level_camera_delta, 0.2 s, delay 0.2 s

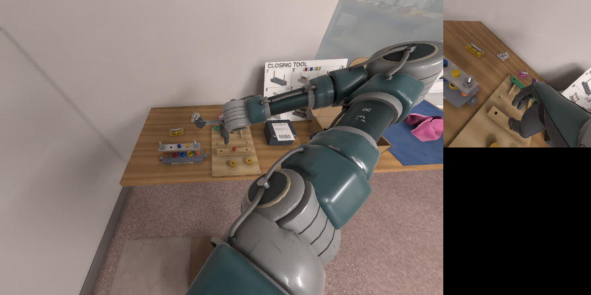R 6 453 421, 0 100 -1, -13 1 99, 25, tips 15 27 124, 24 67 125, 6 67 125, -10 41 66, -21 40 59. Base. Head -54 50. Camera 570, -2 77 63, 100 2 0

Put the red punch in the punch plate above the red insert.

R540525502501509500499t500500500i500500500m500500500r500500500l500500500 B500500500
